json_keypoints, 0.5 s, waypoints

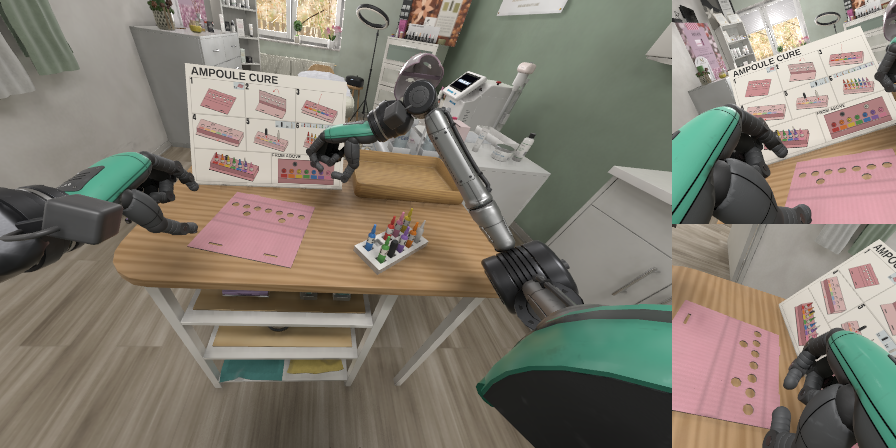R 568 -266 958, 5 24 -97, 78 59 19, 8, tips 17 30 105, 18 63 107, 6 43 74, -10 40 66, -21 39 60. L 516 -15 981, 35 -53 -77, -82 22 -53, 32, tips 15 -14 125, 15 -79 125, 6 -44 74, -10 -40 66, -21 -39 60. Base. Head -30 28. Camera 187 -45 1202, 63 -44 -64, -48 -87 12
{"right": {"points": [562.4, -294.9, 1074.2, 557.3, -274.8, 955.2, 579.6, -257.9, 960.4], "thumb": [17.2, 29.7, 105.3], "index": [18.0, 62.9, 106.8], "middle": [6.5, 43.3, 73.7], "ring": [-9.8, 39.9, 65.8], "little": [-21.1, 38.9, 59.5]}, "left": {"points": [473.4, 48.3, 1073.9, 494.6, -9.0, 967.4, 537.2, -20.6, 994.8], "thumb": [15.1, -14.2, 124.6], "index": [15.5, -78.9, 125.4], "middle": [6.2, -43.5, 74.4], "ring": [-9.9, -40.2, 66.1], "little": [-21.4, -39.0, 59.6]}, "base": [0.0, 0.0, 0.000], "head": [-0.520, 0.490]}

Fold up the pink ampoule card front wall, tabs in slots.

{"right": {"points": [598.7, -259.9, 987.7, 593.2, -266.2, 866.9, 612.8, -241.9, 868.9], "thumb": [17.0, 27.8, 106.0], "index": [17.2, 65.9, 108.0], "middle": [5.9, 43.3, 74.4], "ring": [-9.9, 39.8, 66.6], "little": [-21.5, 39.0, 60.0]}, "left": {"points": [480.8, -14.5, 985.0, 518.9, -65.7, 880.2, 552.1, -85.5, 914.7], "thumb": [15.2, -14.1, 124.6], "index": [15.5, -79.0, 125.4], "middle": [6.2, -43.4, 74.9], "ring": [-10.0, -39.9, 65.5], "little": [-21.1, -39.3, 60.1]}, "base": [-0.1, 0.2, 0.000]}
